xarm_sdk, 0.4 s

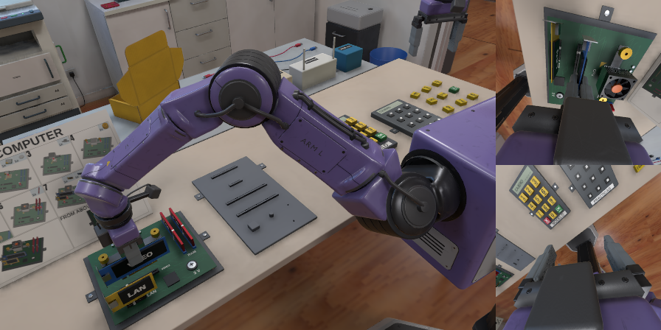R 420 -229 320, 0 0 -100, -39 -92 0, 94. L 379 642 85, 0 -1 -100, 99 10 0, 8. Base. Camera -205 612 718, 72 -32 -62, -46 -88 -8
right.set_servo_cartesian([420.4, -229.0, 319.7, 179.9, -0.2, -22.9])
right.set_gripper_position(850)
left.set_servo_cartesian([379.1, 642.4, 84.9, 179.9, 0.5, 95.8])
left.set_gripper_position(73)
base.move(0.0, 0.0, 0.0)

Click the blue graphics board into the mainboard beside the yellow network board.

right.set_servo_cartesian([420.5, -229.8, 319.4, 179.9, -0.1, -22.9])
left.set_servo_cartesian([371.7, 651.1, 73.7, 179.9, 0.2, 95.9])
left.set_gripper_position(0)
